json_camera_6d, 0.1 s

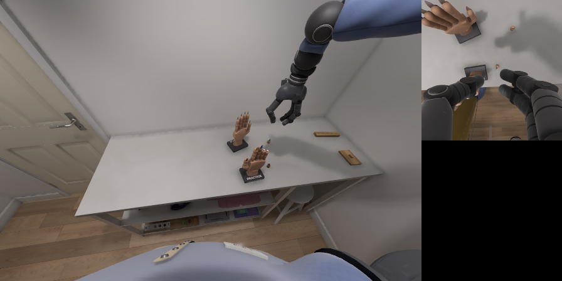R 319 -98 658, 0 67 74, 100 -1 1, 26, tips 0 -25 177, 15 24 178, -15 24 178. Base. Camera 1609, 0 -67 -75
{"arm": {"position": [0.319, -0.098, 0.658], "rotation": [-0.015, -0.741, 0.671, 1.000, -0.010, 0.010], "gripper": 0.026, "thumb": [0.000, -0.025, 0.177], "index": [0.015, 0.024, 0.178], "middle": [-0.015, 0.024, 0.178]}, "base": [0.000, 0.000, 0.000]}

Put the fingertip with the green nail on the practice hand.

{"arm": {"position": [0.346, -0.109, 0.707], "rotation": [0.321, -0.709, 0.628, 0.947, 0.236, -0.218], "gripper": 0.027, "thumb": [0.000, -0.025, 0.177], "index": [0.015, 0.024, 0.178], "middle": [-0.015, 0.024, 0.178]}, "base": [0.000, 0.000, 0.000]}
